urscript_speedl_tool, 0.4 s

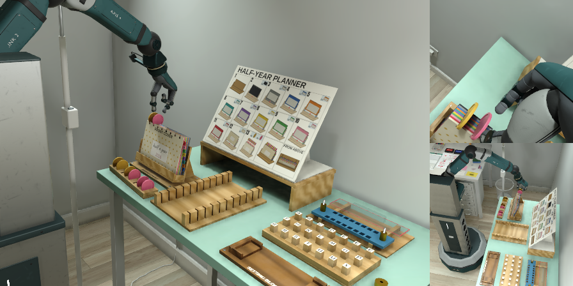R -168 390 1390, -23 97 -10, 74 23 63, 16, tips 15 24 124, 15 67 124, 6 43 69. Base. Camera 603, 2 34 94, 100 -5 0

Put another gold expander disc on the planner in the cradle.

speedl(in_tool([-0.059, -0.159, 0.026, -0.28, 0.06, 0.04]), a=5)
rq_move(164)
set_thumb([0.000, -0.012, 0.001])
set_index([0.001, 0.020, 0.002])
set_middle([0.000, 0.000, 0.009])
set_base([0.000, 0.000, 0.000])
